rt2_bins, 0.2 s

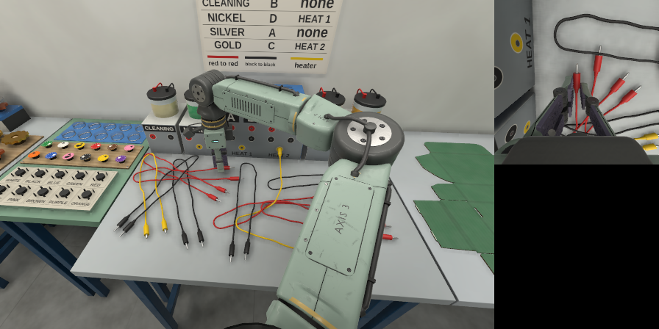R 759 120 833, 1 -4 -100, -99 -14 0, 11. Base. Camera 240 6 1301, 75 5 -66, 6 -100 0

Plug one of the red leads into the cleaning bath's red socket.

0 120 140 143 127 128 156 254 128 128 128
